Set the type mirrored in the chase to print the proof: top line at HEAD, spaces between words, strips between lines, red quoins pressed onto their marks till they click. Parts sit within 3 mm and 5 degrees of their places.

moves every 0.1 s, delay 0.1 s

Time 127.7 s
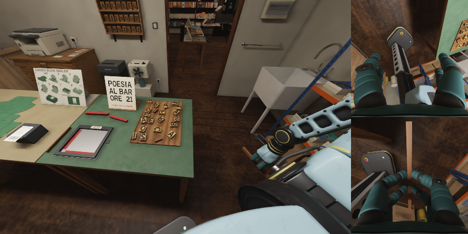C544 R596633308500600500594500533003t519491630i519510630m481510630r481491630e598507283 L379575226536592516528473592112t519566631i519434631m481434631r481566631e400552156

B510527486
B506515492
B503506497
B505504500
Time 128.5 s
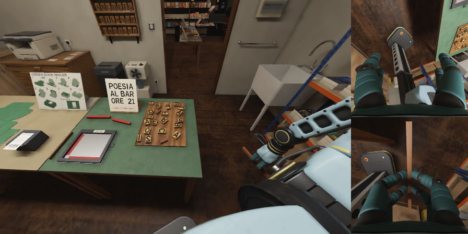C544 R594634309499600500594501533003t519491630i519510630m481510630r481491630e594507282 L379574226535592516528473592112t519566631i519434631m481434631r481566631e395552156

B539528496
B545531496
B550534496
B553538496
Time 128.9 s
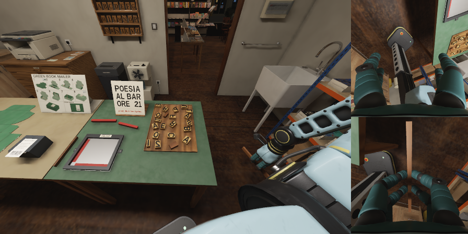C544 R595634309499600500594501533003t519491630i519510630m481510630r481491630e597507281 L379574226535592516528473592112t519566631i519434631m481434631r481566631e398552155

B556540495
B559542495
B560543495
B561543495
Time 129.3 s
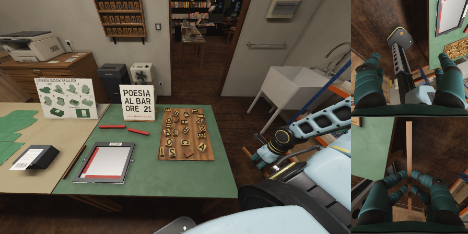C544 R595634308499600500594501533003t519491630i519510630m481510630r481491630e598507280 L379574226535592516528473592112t519566631i519434631m481434631r481566631e399552155

B560542495
B559541496
B556540496
B553538496
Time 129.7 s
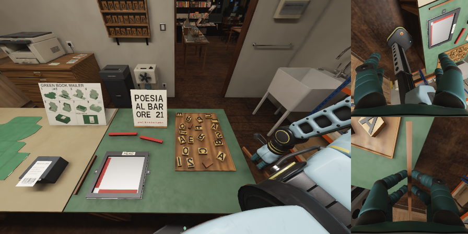C544 R595634308499600500594501533003t519491630i519510630m481510630r481491630e598507280 L379574226536592516528473592112t519566631i519434631m481434631r481566631e399552154

B549535496
B544532496
B539528496
B533523497
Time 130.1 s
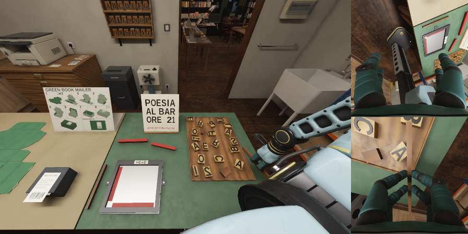C544 R596633308500600500594500533003t519491630i519510630m481510630r481491630e598507280 L379575226536592516528473592112t519566631i519434631m481434631r481566631e399552154

B526518498
B519513499
B512508499
hold
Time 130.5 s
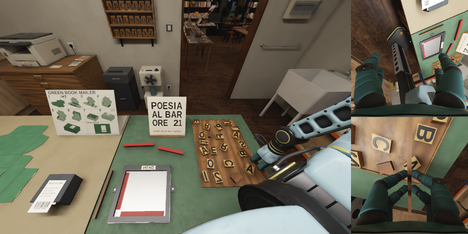C544 R596633308500600500594500533003t519491630i519510630m481510630r481491630e597507280 L379574226536592516528473592112t519566631i519434631m481434631r481566631e398552155

hold
hold
hold
hold
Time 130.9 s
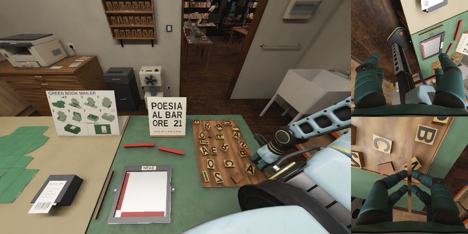C544 R595634308499600500594501533003t519491630i519510630m481510630r481491630e595507282 L379574226535592516528473592112t519566631i519434631m481434631r481566631e395552157

Rt500506498i500487494m500486493
hold
hold
hold
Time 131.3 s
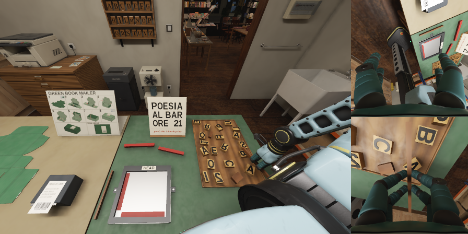C544 R595634308499600500594501533003t519490631i519510630m481509630r481491630e595507281 L379574226536592516528473592112t519566631i519434631m481434631r481566631e396552156

hold
Re507503492
Re514507484
Re520511477
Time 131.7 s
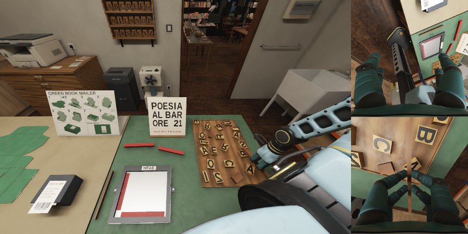C544 R595634308499600500594501533003t519490631i519509630m481509630r481491630e596507281 L379574226536592516528473592112t519566631i519434631m481434631r481566631e396552156

Re522514474
Re522516472
Re521519471
R496504501500496500500e517519481
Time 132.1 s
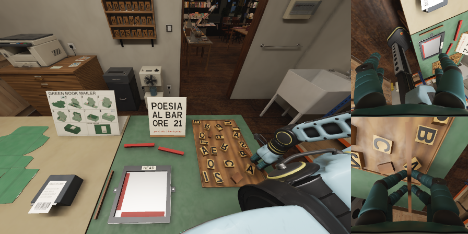C544 R595634308499600500595501533003t519490631i519509630m481509630r481491630e602511273 L379574226536592516528473592112t519566631i519434631m481434631r481566631e396552156

R488510502500490500500e512518496
R474515504500477500500e508518512
R457518506500462499500e507522524
R444515508501450499500
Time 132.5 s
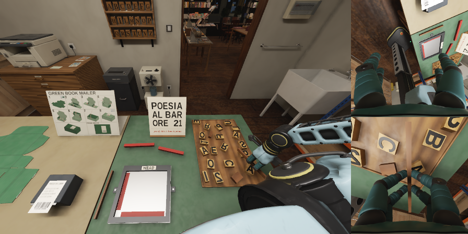C544 R590637309499600499588501547003t519490631i519509630m481509630r481490630e607517270 L379574226536592516528473592112t519566631i519434631m481434631r481566631e395552157

R437509507501444500500
R435503506501443501500
R435500504500443501500
R435499502500443501500
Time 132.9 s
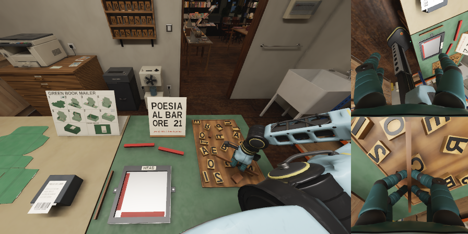C544 R570640311500600500544500590003t519490631i519509630m481509630r481490630e609527279 L379574226536592516528473592112t519566631i519434631m481434631r481566631e396552156

R435500500500442501500
R435500497501442501500
R436500494501443501500
R436499490501443501500
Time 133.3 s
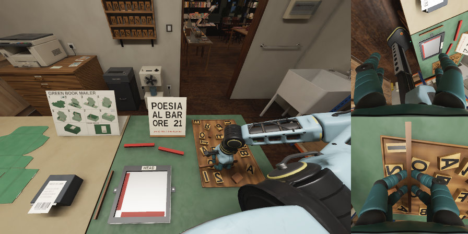C544 R548640311500600500478500598003t519490631i519509630m481509630r481490630e610544287 L379574226536592516528473592112t519566631i519434631m481434631r481566631e396552156

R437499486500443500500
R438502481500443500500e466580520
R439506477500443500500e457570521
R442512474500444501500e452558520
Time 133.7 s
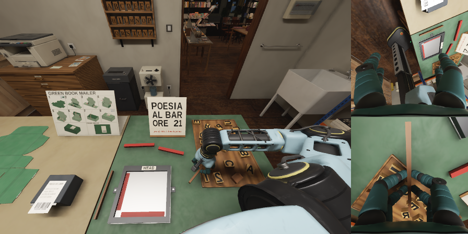C544 R527640307500600500423501564003t519490631i519509630m481509630r481490630e604571294 L379574226535592516528473592112t519566631i519434631m481434631r481566631e396552156

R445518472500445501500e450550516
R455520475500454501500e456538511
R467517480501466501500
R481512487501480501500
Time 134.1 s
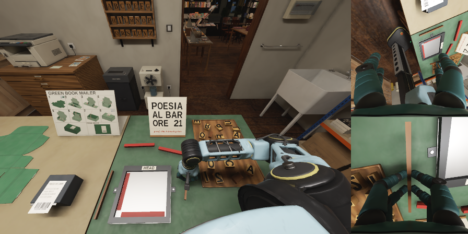C544 R510646299500600500401500510003t519490631i519509630m481509630r481490630e588589300 L379574226536592516528473592112t519566631i519434631m481434631r481566631e396552156

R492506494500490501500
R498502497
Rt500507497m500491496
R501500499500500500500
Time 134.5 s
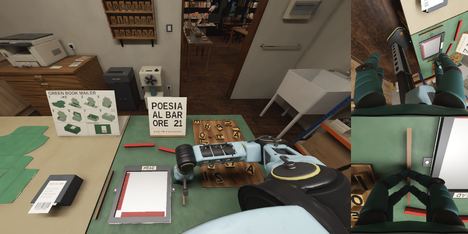C544 R506648297500600500400500497000t519493630i519504628m481505628r481494629e583593301 L379574226536592516528473592112t519566631i519434631m481434631r481566631e396552156

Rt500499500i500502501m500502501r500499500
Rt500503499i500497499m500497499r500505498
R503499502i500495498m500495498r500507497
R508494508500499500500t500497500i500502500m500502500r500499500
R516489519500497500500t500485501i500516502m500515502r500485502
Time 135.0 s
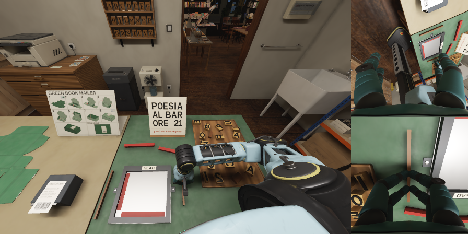C544 R506648297500600500400500497000t519493630i519505629m481506629r481494629e583593301 L379574226536592516528473592112t519566631i519434631m481434631r481566631e396552156

R531486537500495500500t500478501i500524502m500523502r500477502
R544486553500493500500r500479502
R553490564500491500500r500487500
R556494568500491500500i500506500
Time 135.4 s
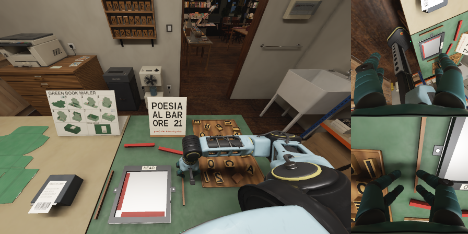C544 R514645306500600500400500492035t519473631i519524631m481525631r481476631e591584301 L379574226536592516528473592112t519566631i519434631m481434631r481566631e396552156

R556497569501490500500
R557498570501491500500r500499500
R556498569501491500500
R557499569501491500500
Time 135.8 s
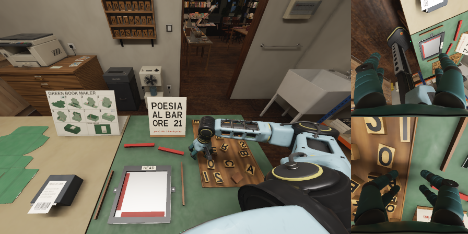C544 R532643329500600499402500481043t519470631i519530631m481530631r481470631e600571299 L379574226536592516528473592112t519566631i519434631m481434631r481566631e396552156

R557499569501490500500
R557500569501490500500
R556499569501490500500
R555500568501491499500
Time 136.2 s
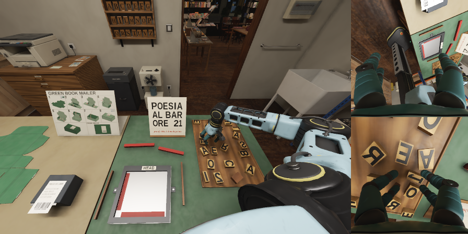C544 R551643352499600499404499471043t519470631i519530631m481530631r481470631e601568299 L379574226536592516528473592112t519566631i519434631m481434631r481566631e396552156

R553500566501491499500
R549500559501491499500
R538500545501493499500
R526500530502495499500
